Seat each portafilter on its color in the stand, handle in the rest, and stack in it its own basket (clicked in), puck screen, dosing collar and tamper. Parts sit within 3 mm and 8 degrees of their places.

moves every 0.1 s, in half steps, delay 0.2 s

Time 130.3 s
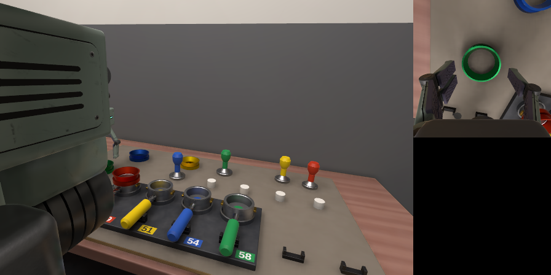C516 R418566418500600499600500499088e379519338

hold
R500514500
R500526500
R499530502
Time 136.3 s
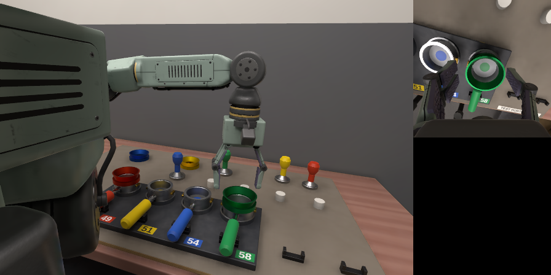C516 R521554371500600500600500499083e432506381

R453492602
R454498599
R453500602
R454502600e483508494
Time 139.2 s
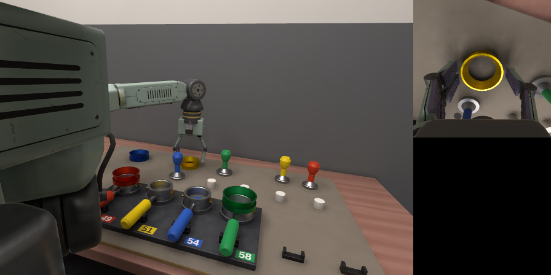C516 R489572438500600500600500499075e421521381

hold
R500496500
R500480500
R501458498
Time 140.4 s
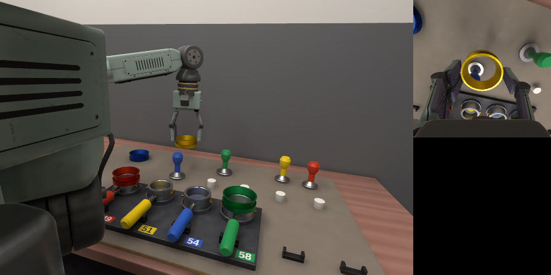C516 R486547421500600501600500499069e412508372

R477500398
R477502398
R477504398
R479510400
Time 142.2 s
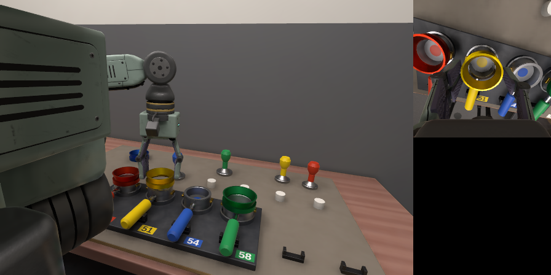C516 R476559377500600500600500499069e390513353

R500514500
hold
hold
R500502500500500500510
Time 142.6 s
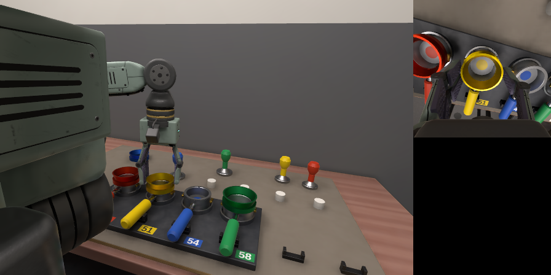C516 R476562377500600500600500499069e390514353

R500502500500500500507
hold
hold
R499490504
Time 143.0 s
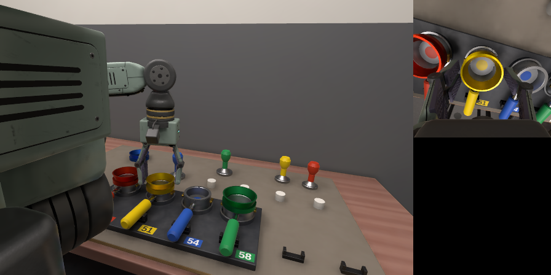C516 R476562377500600500600500499076e390514353

R496476507
R487472527500500500508
R473478556
R461484580e497484489
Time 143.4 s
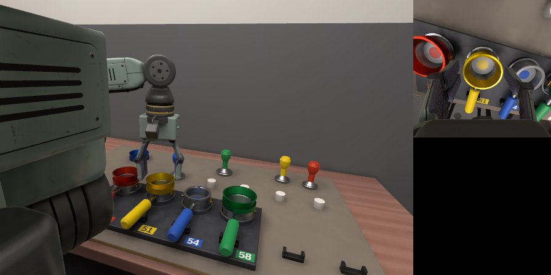C516 R475558379500600500600500499077e390513353

R455492590e499470485
R451494595e503484497
R452498598
R452502600
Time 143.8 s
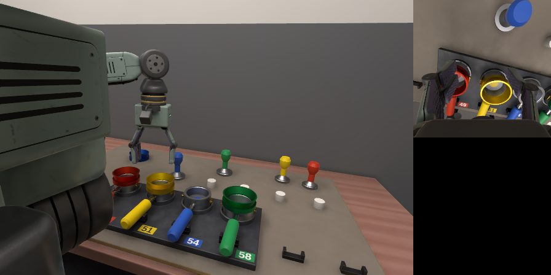C516 R465555398500600500600500499084e390510351

R452502600
R450500599
R452500598
R452502598
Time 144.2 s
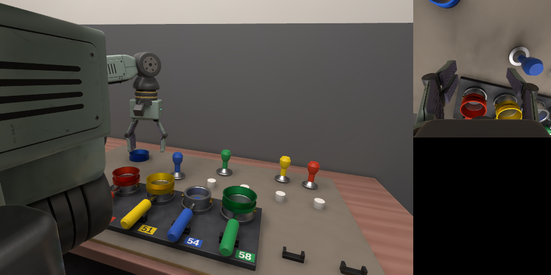C516 R455555419501600499600499499084e393513356

R452506598
R456514595
R457530589
R466542569
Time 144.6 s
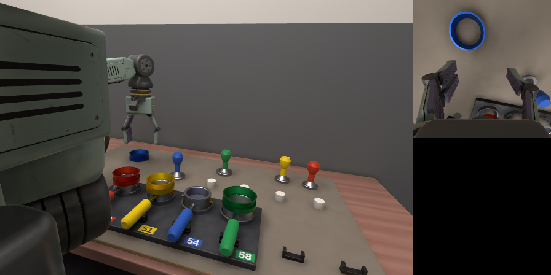C516 R445557440501600499600499499084e399514364

R482546540
R494534517
R498516506
hold
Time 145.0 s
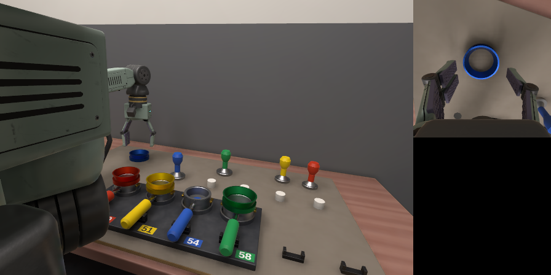C516 R440565449500600499600500499084e403519369

hold
hold
R500514500
R500526500
R500532500
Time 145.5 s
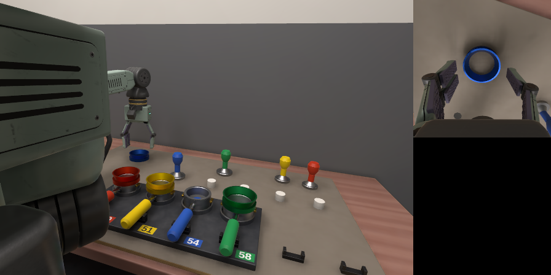C516 R440566450500600500600500499084e402519369

R500528500
R500518500
hold
R500502500
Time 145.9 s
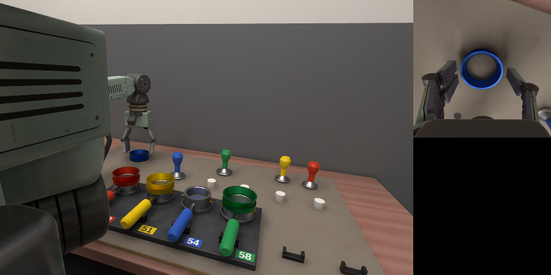C516 R440572450500600500600500499084e402522368

R500500500500500500485
hold
hold
hold
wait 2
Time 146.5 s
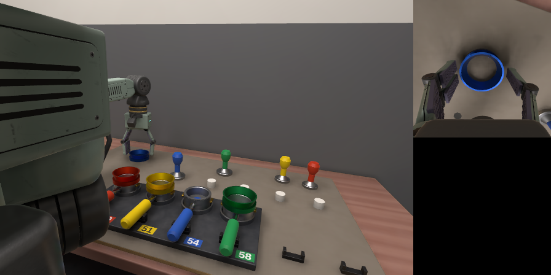C516 R440572450500600500600500499084e402522368

hold
hold
R500496500
R500478500
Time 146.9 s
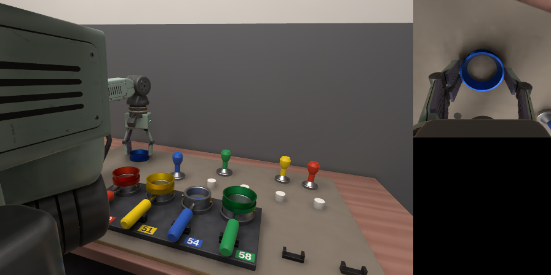C516 R440572450500600500600500499072e402522368

R503452497
R511422487
R520408473
R534412455
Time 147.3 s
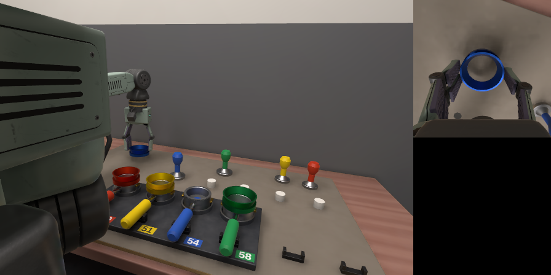C516 R441563448500600500600500499072e402517368

R549430436
R560456423
R565476412
R568492411
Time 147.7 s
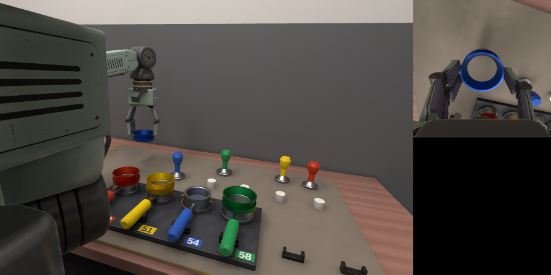C516 R451547436500600501600500499072e401509363

R568498411
R571500408
R572502406
R571502408
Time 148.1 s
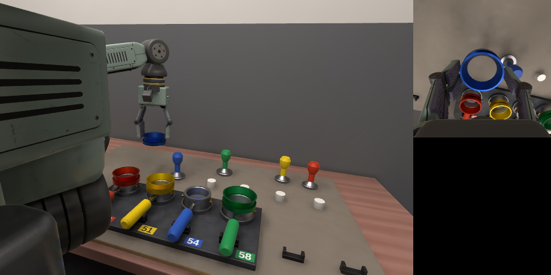C516 R465546416500600501600500499072e398507360

R571500408e509480499
R571500408e515474501
R571502408
R571504408
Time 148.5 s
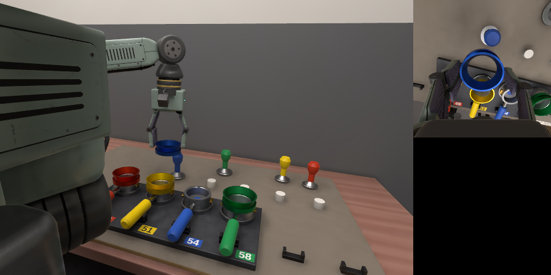C516 R480546397500600501600501499072e400502359

R571506408
R565520414e536510537
R560536421e538522544
R541544448
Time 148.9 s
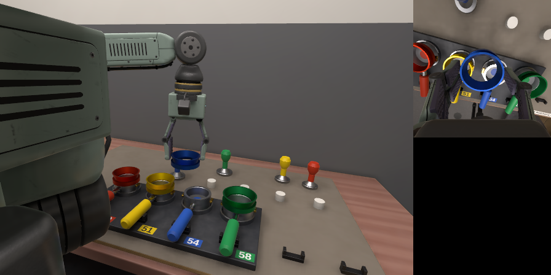C516 R494548377499600501600501499072e406499364

R522544473
R510534491
R503522499
R500510500
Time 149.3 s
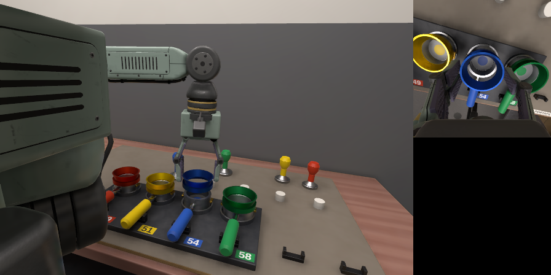C516 R500557370500600500600500499072e410502368

hold
hold
hold
R500504500
R500510500
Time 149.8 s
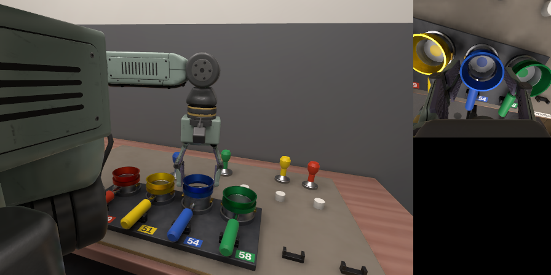C516 R500558370500600500600500499072e410503368

R500516500
R500518500
R500514500
hold
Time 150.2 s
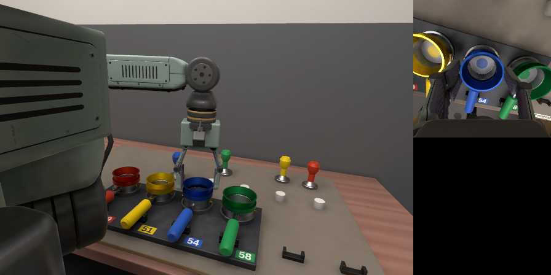C516 R500561370500600500600500499072e410504369

hold
R500502500500500500510
R500502500500500500506
hold
hold
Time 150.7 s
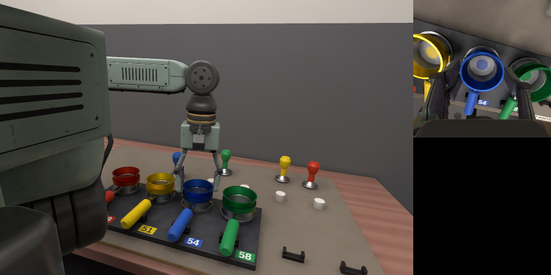C516 R500562370500600500600500499075e410504369

R502488501
R505468504
R522452516
R545444534
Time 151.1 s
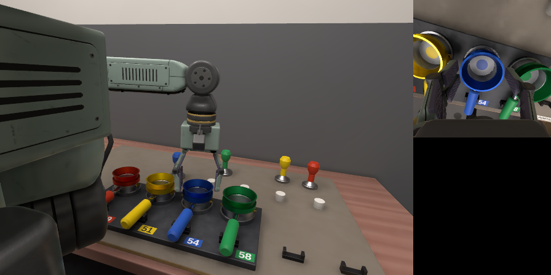C516 R500560370500600500600500499079e410503369

R568452550500500500466e571490539
R580470558e586510552
R588486563e594510548
R588496563
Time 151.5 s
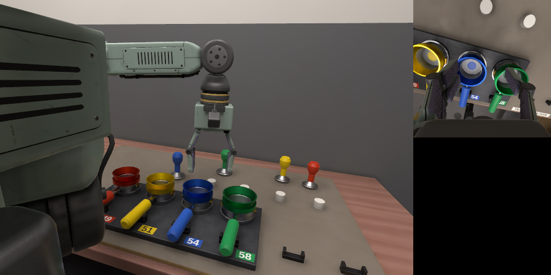C516 R511549378500600500600500499075e424501376

R588498565
R588500565
R588502565
R588502565
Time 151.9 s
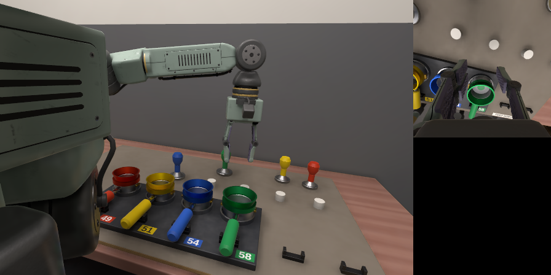C516 R530548392500600499600500499044e444502383

R590502566
R590502566
R588502565
R588504565
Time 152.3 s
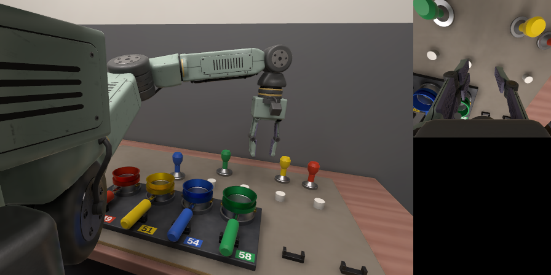C516 R549548406500600499600500499045e466504385

R575508554e597506482
R554512539e571504482
R532510525
hold
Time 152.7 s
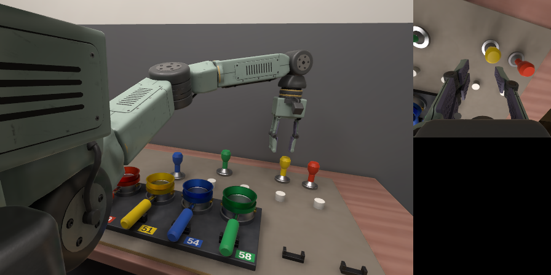C516 R566549418500600499600500499045e487506382

hold
hold
hold
R502518501
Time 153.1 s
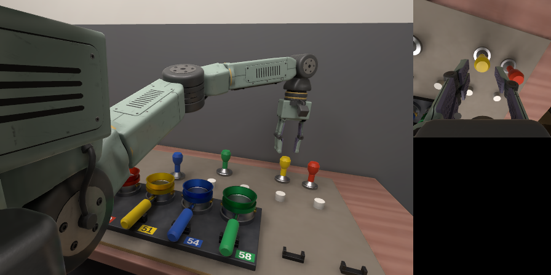C516 R568550420500600500600500499045e489507382

R500536500
R500544500
R500538500
R501526498
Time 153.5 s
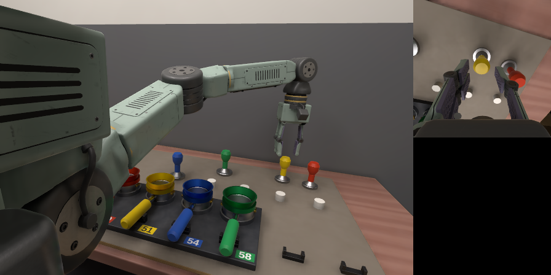C516 R569555420500600500600500499045e487509383

hold
R500502500
R500500500500500500480
hold
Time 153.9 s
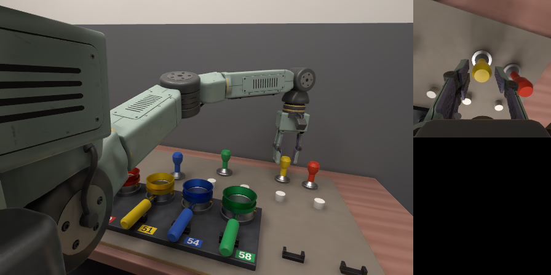C516 R569560420500600500600500499045e487511384

hold
hold
hold
hold
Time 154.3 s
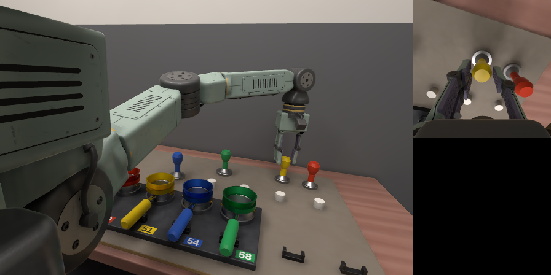C516 R569560420500600500600500499033e487511384

hold
hold
R500496500
R498480499
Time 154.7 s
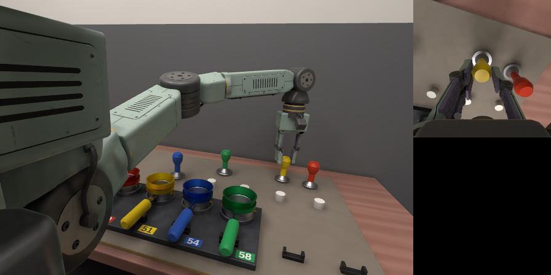C516 R569560420500600500600500499032e487511384

R495456496
R480428489
R463412484
R437422473
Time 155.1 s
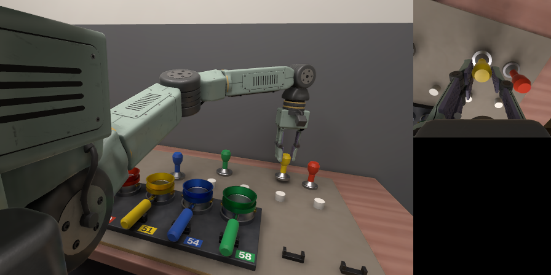C516 R568554419500600500600500499032e486507383

R420444463
R406468458
R405484456
R403494455
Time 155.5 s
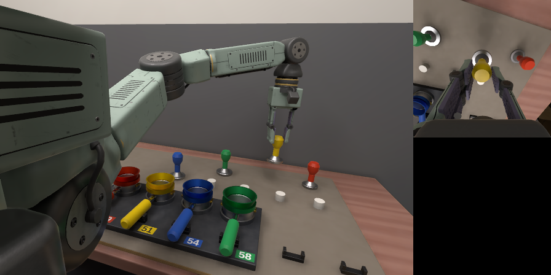C516 R553539413501600501600499499032e467498383

R401498454
R398500453
R401500454
R401500454
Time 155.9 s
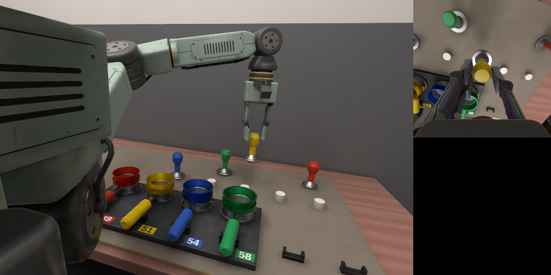C516 R532538403501600501600499499032e444496380

R400500452
R401500454e404502459
R401500454
R401500454
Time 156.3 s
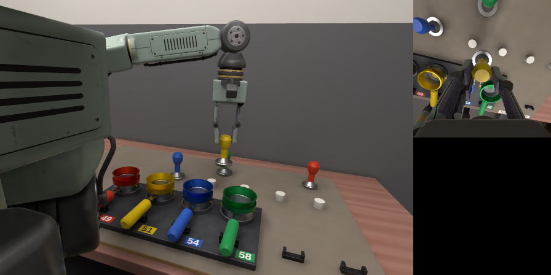C516 R511538393501600501600499499032e422497373

R400500454
R403502455
R409504457
R429508468
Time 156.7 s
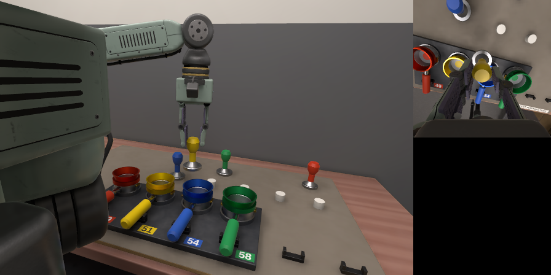C516 R490538383501600501600499499032e402501361

R452512480
R478514490
R493514496e492504491
R500508500
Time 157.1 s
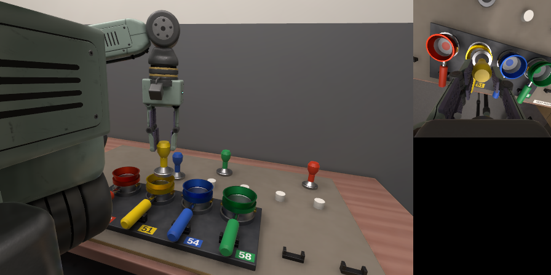C516 R476540377500600501600500499032e393507354

hold
hold
R500508500
R500520500
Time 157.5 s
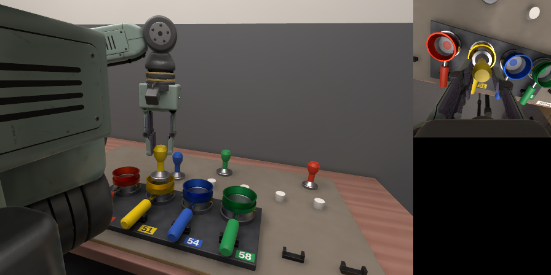C516 R476542377500600500600500499032e393506353

R500530500
R500532500
R500534500e493496489
R500534500e494480481
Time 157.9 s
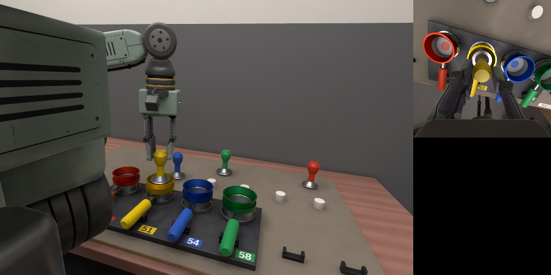C516 R476547377500600500600500499032e392510354

R500518500e496484486
Re498492493
hold
R500500500
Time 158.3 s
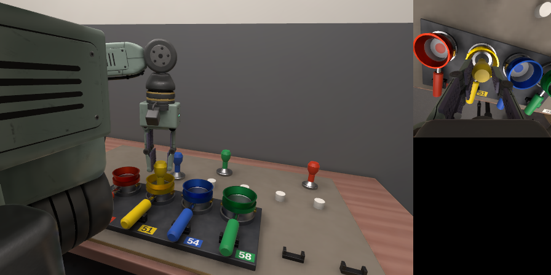C516 R476552377500600500600500499032e391507351

R500502500500500500510
R500502500500500500509
hold
hold
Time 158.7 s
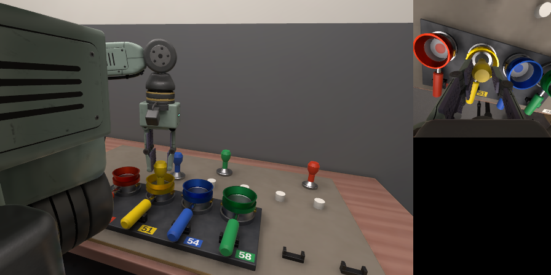C516 R476552377500600500600500499035e391507351

R500496500
R500482500
R501468504
R503462522
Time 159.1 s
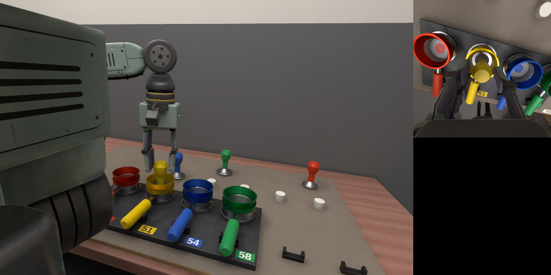C516 R476552377500600500600500499041e391506351

R508466547500500500504
R511476573
R513488589
R513496595
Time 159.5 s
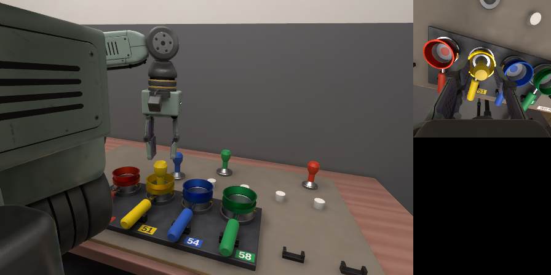C516 R477544384500600500600500499043e395504355

R514504596e538498538
R514514591
R513524582
R509530556
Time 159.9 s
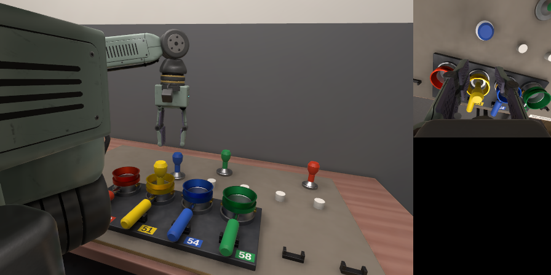C516 R480544404500600499600500499045e404504364

R505532529
R503520511
hold
R500500500
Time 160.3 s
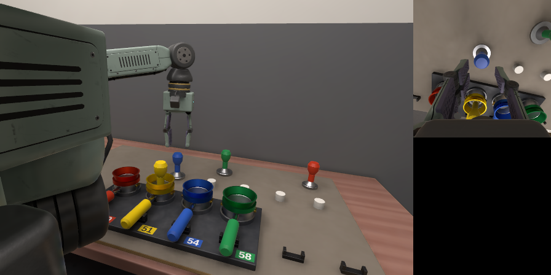C516 R482550414500600500600500499045e406507368

hold
R500504500
R500518500
R498534499
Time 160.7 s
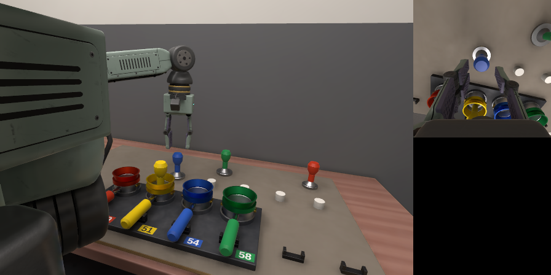C516 R482550414500600500600500499045e406507368

R497542501
R498540499
R500524500
R500510500
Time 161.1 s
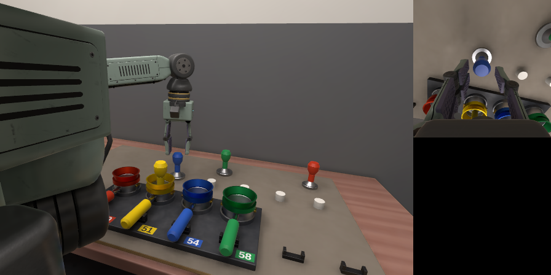C516 R481557414500600500600500499045e405511368

hold
hold
R500500500500500500480
hold
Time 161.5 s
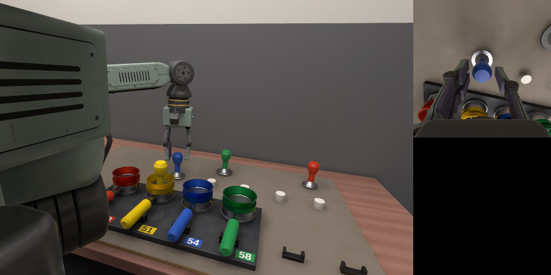C516 R481560414500600500600500499045e405512368

hold
hold
hold
hold
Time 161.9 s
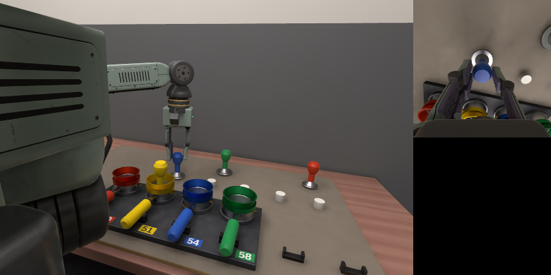C516 R481560414500600500600500499032e405512368

R500498500500500500492
hold
R500496500
R501480498
